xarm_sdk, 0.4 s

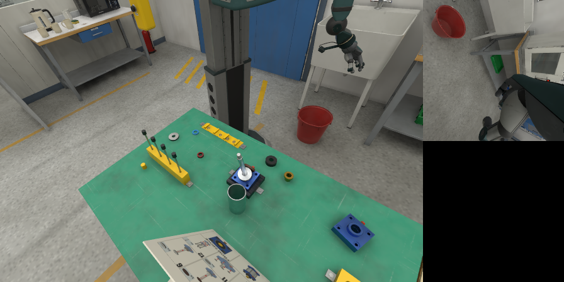R 457 335 131, 65 -15 -74, -4 97 -24, 34, tips 16 13 109, 15 81 110, 6 44 74. Base. Camera 878 -622 645, -63 28 -72, 51 86 -11
arm.set_servo_cartesian([456.6, 334.6, 130.6, -162.2, 38.8, -166.2])
arm.set_gripper_position(299)
arm.move_thumb(15.5, 13.5, 109.2)
arm.move_index(15.4, 80.6, 110.1)
arm.move_middle(6.3, 43.9, 74.3)
base.move(0.0, 0.0, 0.0)

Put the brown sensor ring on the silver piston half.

arm.set_servo_cartesian([457.8, 334.7, 130.0, -162.2, 38.7, -166.2])
arm.move_thumb(15.8, 13.0, 109.0)
arm.move_index(15.5, 80.4, 110.1)
arm.move_middle(6.3, 43.9, 74.4)
base.move(-19.3, 0.0, -0.3)
